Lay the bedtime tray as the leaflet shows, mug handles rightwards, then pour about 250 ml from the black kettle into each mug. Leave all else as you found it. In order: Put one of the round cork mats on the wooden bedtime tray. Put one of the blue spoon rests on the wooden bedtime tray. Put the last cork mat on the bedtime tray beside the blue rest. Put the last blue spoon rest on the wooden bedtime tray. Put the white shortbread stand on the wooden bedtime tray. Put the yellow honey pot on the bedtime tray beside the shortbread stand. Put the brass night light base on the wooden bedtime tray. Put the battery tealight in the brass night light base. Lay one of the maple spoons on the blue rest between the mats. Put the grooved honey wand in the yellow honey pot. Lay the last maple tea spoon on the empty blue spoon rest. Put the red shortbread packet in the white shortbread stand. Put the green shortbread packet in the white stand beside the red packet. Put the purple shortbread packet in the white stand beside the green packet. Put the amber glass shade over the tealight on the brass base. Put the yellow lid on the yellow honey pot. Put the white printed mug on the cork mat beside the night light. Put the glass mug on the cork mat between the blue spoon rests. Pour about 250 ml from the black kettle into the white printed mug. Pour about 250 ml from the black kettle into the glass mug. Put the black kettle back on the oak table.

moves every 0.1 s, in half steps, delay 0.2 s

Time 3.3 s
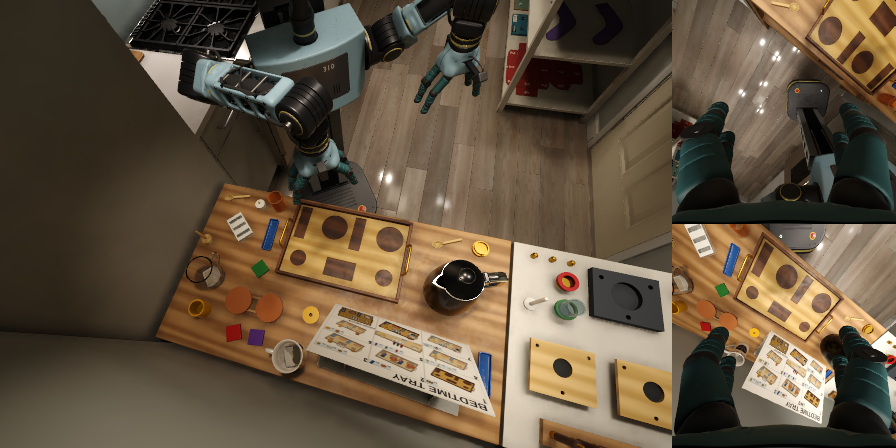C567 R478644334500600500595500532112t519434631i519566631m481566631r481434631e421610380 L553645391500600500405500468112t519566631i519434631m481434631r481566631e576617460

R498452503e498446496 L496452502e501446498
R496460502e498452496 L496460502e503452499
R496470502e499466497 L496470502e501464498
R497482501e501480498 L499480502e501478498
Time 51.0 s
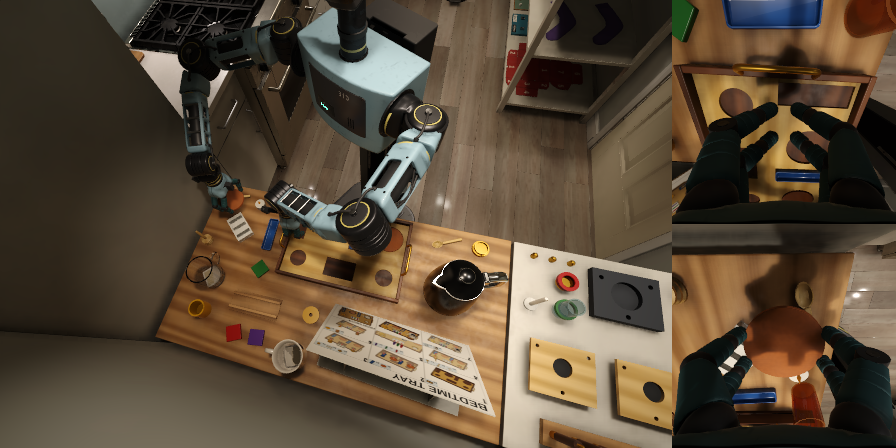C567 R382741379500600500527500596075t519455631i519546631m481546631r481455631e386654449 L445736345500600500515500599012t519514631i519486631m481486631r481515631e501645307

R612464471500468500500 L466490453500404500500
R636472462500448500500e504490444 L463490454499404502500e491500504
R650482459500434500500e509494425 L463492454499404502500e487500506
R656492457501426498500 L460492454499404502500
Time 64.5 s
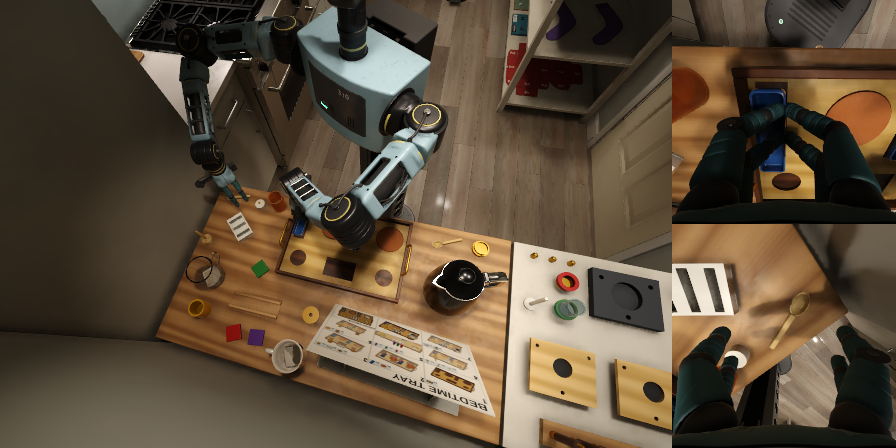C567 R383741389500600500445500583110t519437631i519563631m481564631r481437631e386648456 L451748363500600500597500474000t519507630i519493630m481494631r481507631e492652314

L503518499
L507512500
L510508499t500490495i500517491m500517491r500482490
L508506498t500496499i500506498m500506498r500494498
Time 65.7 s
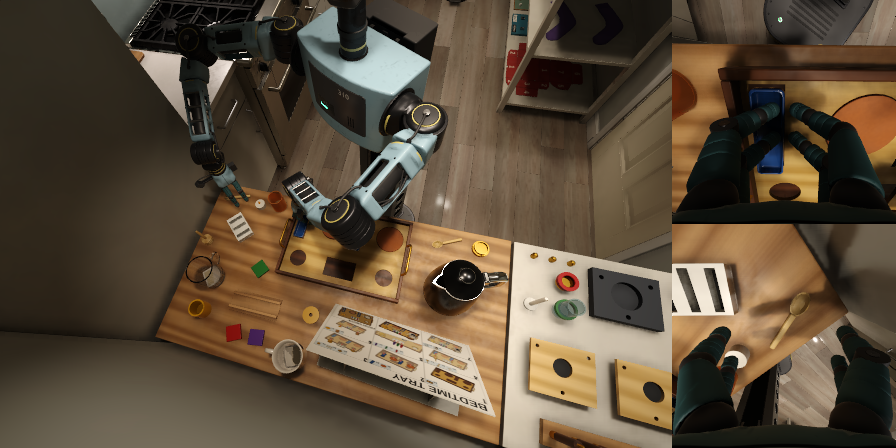C567 R383741389500600500445500583110t519437631i519563631m481564631r481437631e386648456 L452751363500600500596500474012t519514631i519487631m481486631r481514631e492653314

Lm500501500
Lt500497500i500503500m500504500r500498500
L500498500500502500500
Lt500496500i500505500m500504500r500495500
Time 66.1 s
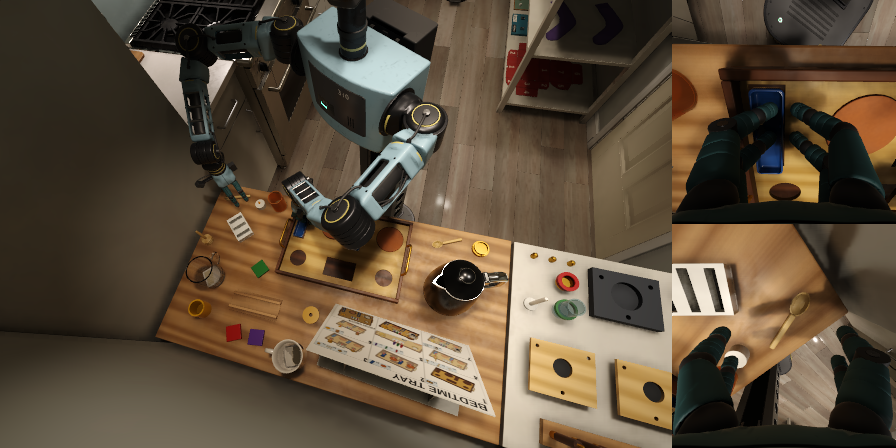C567 R383741389500600500445500583110t519437631i519563631m481564631r481437631e386648456 L452751363500600500596500474012t519514631i519486631m481485631r481514631e492653314

Lt500496500i500505500m500504500
Lt500496500m500504500r500495500
L503500499t500496500i500505500m500504500r500495500
Lt500496500i500505500m500504500r500495500
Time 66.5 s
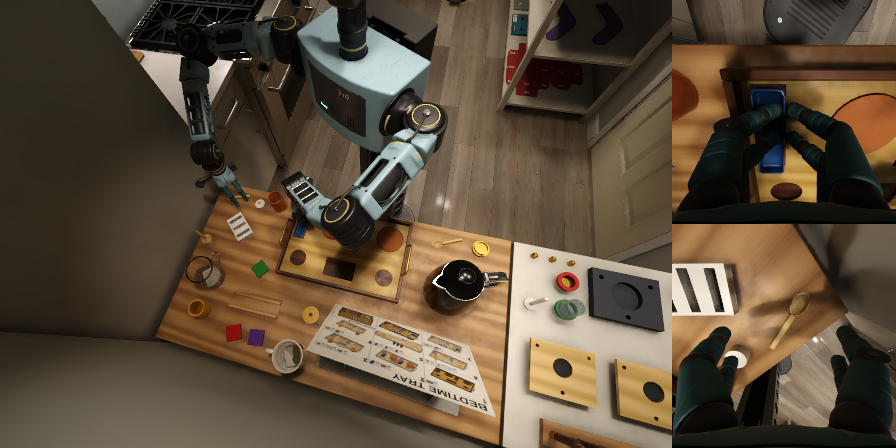C567 R383741389500600500445500583110t519437631i519563631m481564631r481437631e386648456 L452751363500600500596500473003t519509631i519491631m481489631r481510631e492653314

Lt500501500i500500499m500504500r500499500
Lt500498499i500504498m500503499r500496498
Lt500495498i500509496m500507497r500492496
Lt500493497i500511495m500508496r500490495
Lm500508496
hold
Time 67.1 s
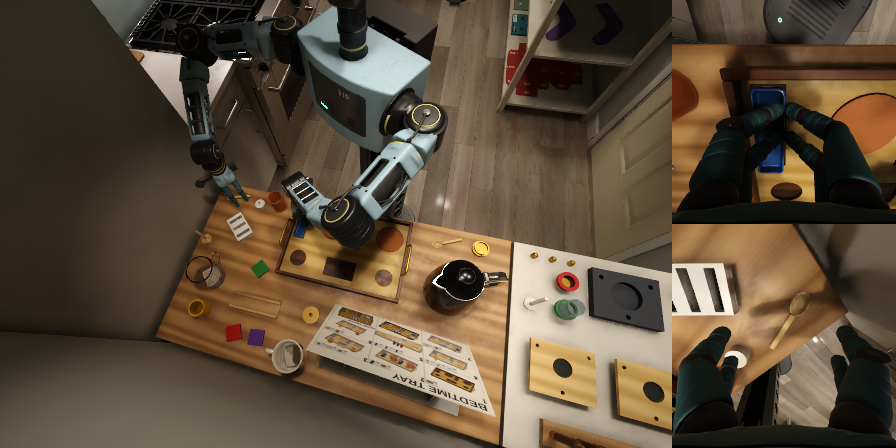C567 R383741389500600500445500583110t519437631i519563631m481564631r481437631e386648456 L452751363500600500596500473000t519507631i519492631m481492631r481507631e492653314

Lm500508496
Lt500495498i500510496
L503500502
L502500504
L501500506
Lt500497499i500505498m500504498r500495498
Lt500499500i500499500m500500501r500499500
Lt500502500i500498500m500498500r500502500
Lt500504500i500496500m500496500r500504500
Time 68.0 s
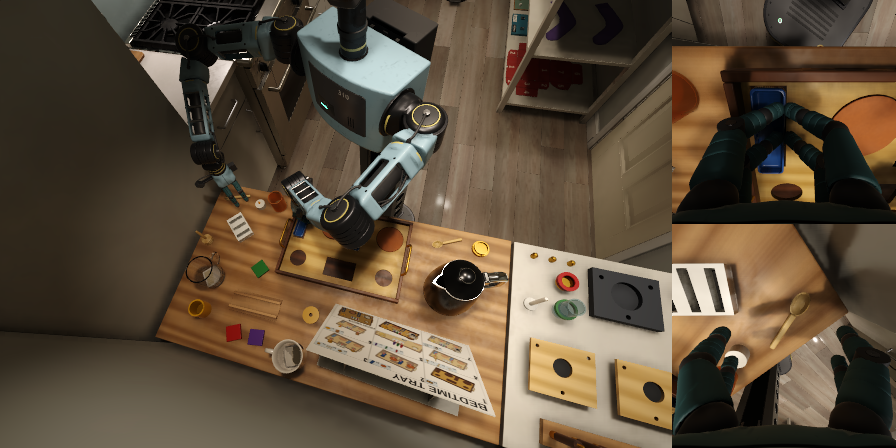C567 R383741389500600500445500583110t519437631i519563631m481564631r481437631e386648456 L452751363500600500596500473000t519507631i519493631m481492630r481507631e492654314

Lt500506500i500494500m500494500r500506500
Lt500506500m500496500
Li500497500r500504500
hold
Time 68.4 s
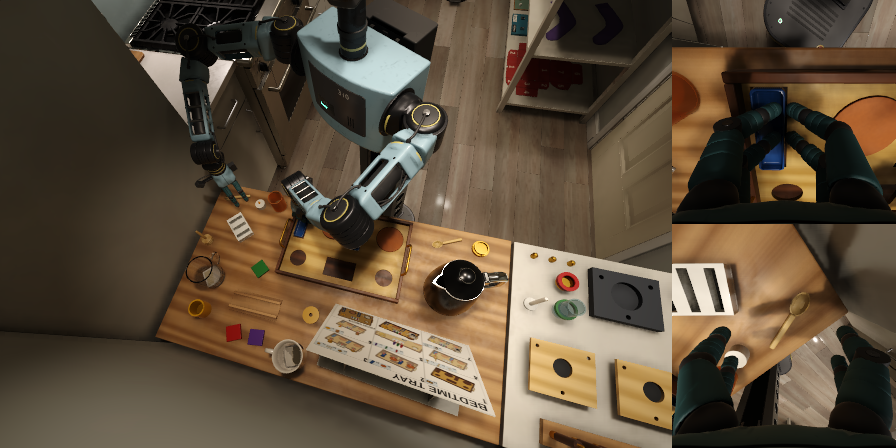C567 R383741389500600500445500583110t519437631i519563631m481564631r481437631e386648456 L451751364500600500596500473008t519512631i519488631m481487631r481512631e492654314

L502498501
hold
L502496501
hold
hold
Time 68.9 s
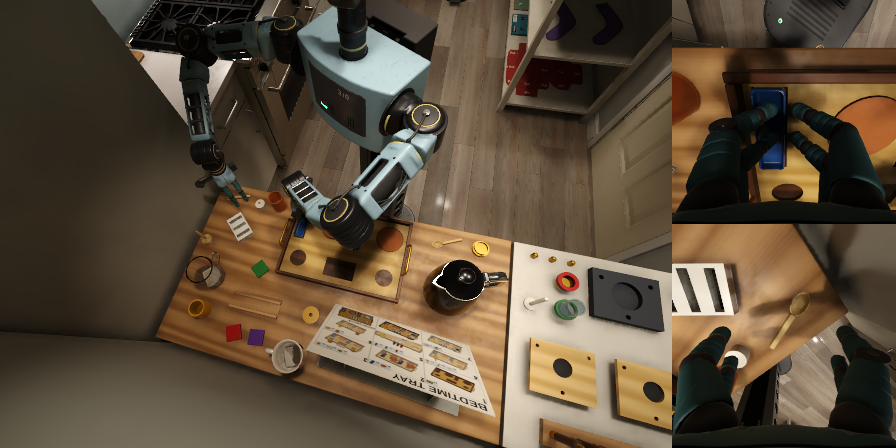C567 R383741389500600500445500583110t519437631i519563631m481564631r481437631e386648456 L451751364500600500596500473013t519515631i519486631m481486631r481514631e492654314

hold
R506500475 L504486500
R509500447 L504474500
R514502410 L503466499
R519504382 L501468498
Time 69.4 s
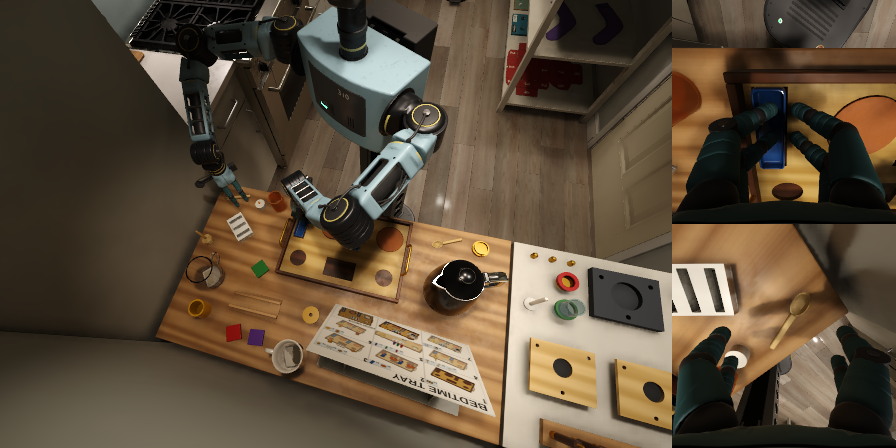C567 R383741388500600500445500583110t519437631i519563631m481564631r481437631e385648453 L452750364500600500596500473013t519515631i519486631m481486631r481514631e492652314

R522506365 L503478499
R523508368 L503488499
R519514394
R514518428
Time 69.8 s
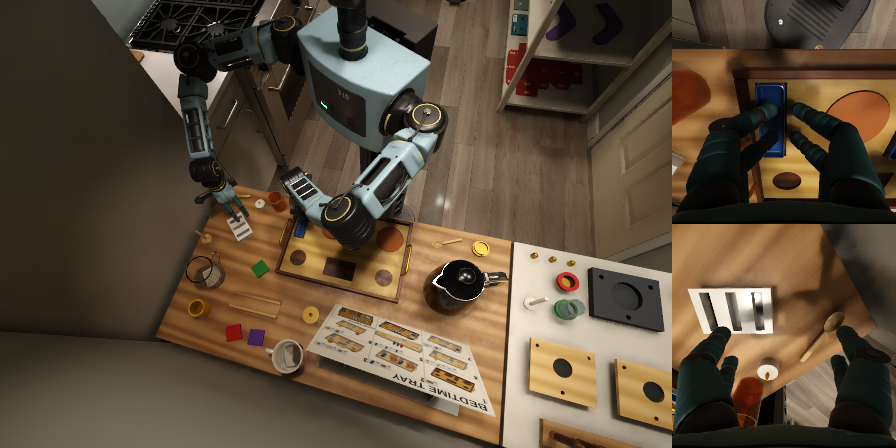C567 R385742372500600500445500583110t519437631i519563631m481564631r481437631e386650439 L452746364500600500596500473013t519515631i519486631m481486631r481514631e493650313

R509516463
hold
hold
hold
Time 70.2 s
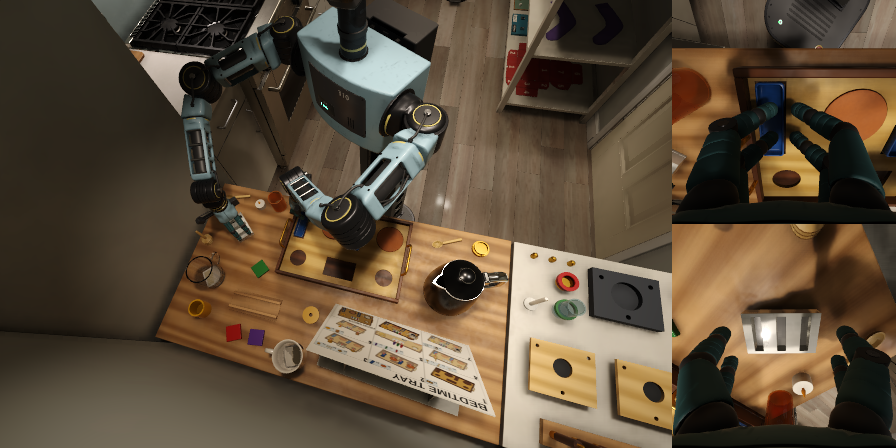C567 R387745357500600500445500583110t519437631i519563631m481564631r481437631e391655425 L452745363500600500596500473013t519515631i519486631m481486631r481514631e493650313

hold
R501512498
R501524498
R503532499
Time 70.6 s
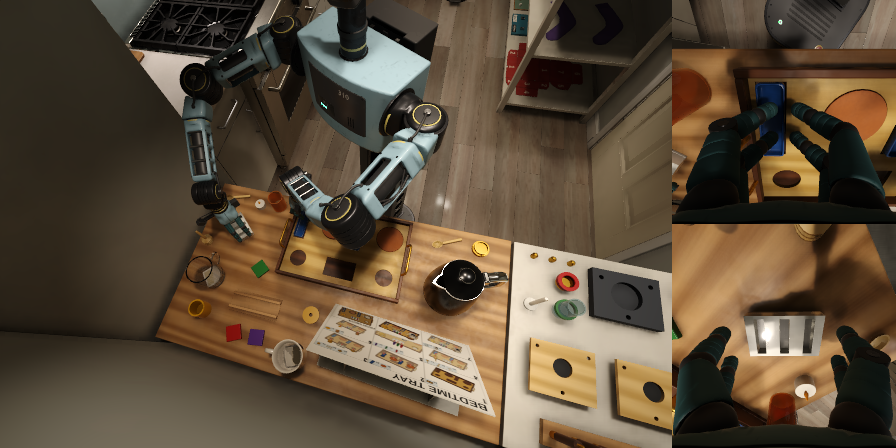C567 R387746357500600500445500583110t519437631i519563631m481564631r481437631e391655425 L452745363500600500596500473013t519515631i519486631m481486631r481514631e493650313

R503532499
R503528499
R503524499t500505500i500494500m500495500r500505500
R502518501i500490500m500489500r500510500
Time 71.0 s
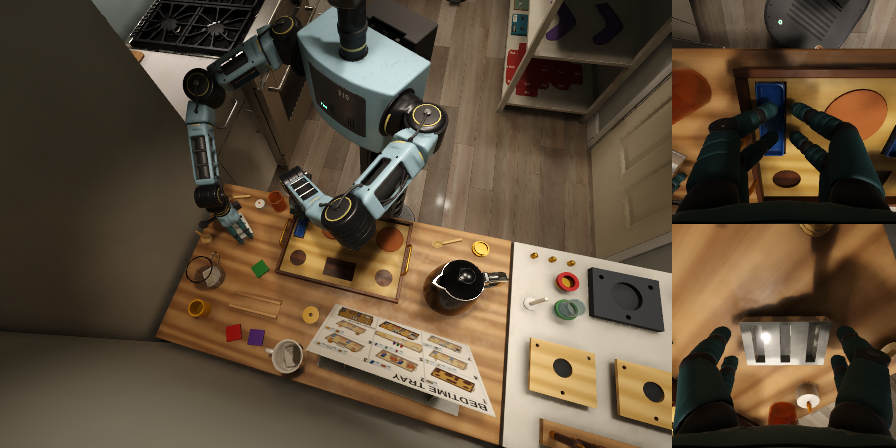C567 R387751357500600500445500583110t519437631i519563631m481564631r481437631e392658423 L452745363500600500596500473013t519515631i519486631m481486631r481514631e493650313

R503512502t500505500i500496500r500504500
Rt500505500i500502500m500499500r500504500
Ri500500501m500501500r500501500
Rt500506502i500488502m500489502r500512502
